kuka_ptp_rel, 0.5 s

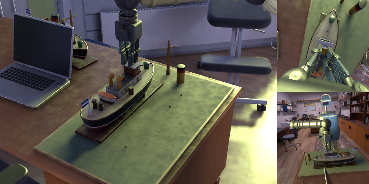R joints 101 11 89 82 -81 -93 -37, 787 148 933, 0 -1 -100, -96 -29 0, 16. Torso joints 495. Camera -207 948 1657, 63 -53 -56, -65 -76 -2

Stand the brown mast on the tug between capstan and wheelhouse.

PTP_REL {A1 0.23, A2 -0.06, A3 0.02, A4 -0.13, A5 0.24, A6 -0.11, A7 -0.07}
GRIP(33.2)
